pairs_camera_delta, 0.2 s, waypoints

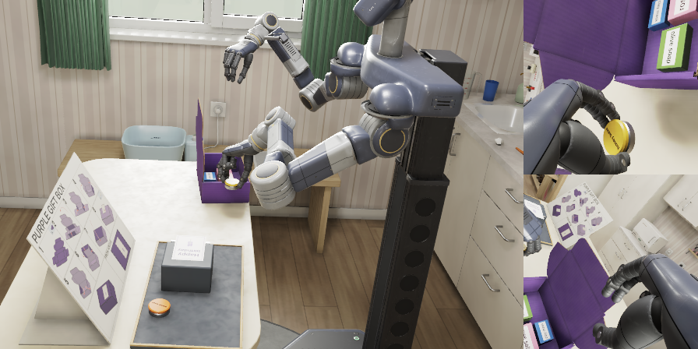R -86 -317 1993, -27 95 14, -53 -3 -85, 34, tips 15 22 124, 23 71 125, 6 72 125, -10 40 65, -21 39 59. L -87 19 1788, -26 96 14, 82 29 -49, 37, tips 15 -19 124, 24 -70 125, 6 -71 125, -10 -43 56, -22 -42 51. Base. Camera 1747, 7 -90 -43

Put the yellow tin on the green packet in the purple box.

R: position x=+0 y=+0 z=-1 rotation rx=+0.5 ry=-0.5 rz=-0.3 grip=+1 thumb thumb_x=+0 thumb_y=+0 thumb_z=+0 index index_x=+0 index_y=-1 index_z=+0 ring ring_x=+0 ring_y=+0 ring_z=-1 little little_x=+0 little_y=+0 little_z=-1 | L: position x=-9 y=-23 z=+47 rotation rx=-0.1 ry=+4.9 rz=+2.6 grip=-14 thumb thumb_x=+1 thumb_y=-19 thumb_z=-4 index index_x=-1 index_y=+9 index_z=-2 middle middle_x=+0 middle_y=+8 middle_z=-2 ring ring_x=+0 ring_y=+0 ring_z=+0 little little_x=+1 little_y=+1 little_z=+1 | base forward=+0 left=+0 turn_left=+0.0
